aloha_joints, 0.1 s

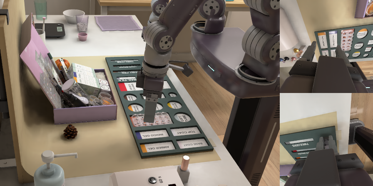R joints 27 -6 59 119 -15 4 79, 253 -290 37, 5 -5 -100, -100 1 -5, 18. L joints 10 19 19 106 0 36 -29, 421 254 129, 1 0 -100, -31 -95 0, 68. Torso joints 627. Base. Camera 694 1006 674, -26 -81 -52, -96 25 9
[0.178, 0.334, 0.339, 1.841, 0.004, 0.621, -0.500, 0.72, 0.463, -0.097, 1.032, 2.073, -0.268, 0.073, 1.380, 0.19, 0.627, 0.000, 0.000, 0.000]

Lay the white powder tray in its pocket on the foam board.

[0.179, 0.340, 0.330, 1.845, 0.004, 0.621, -0.501, 0.72, 0.465, -0.095, 1.043, 2.069, -0.323, 0.061, 1.434, 0.32, 0.626, 0.000, 0.000, 0.000]
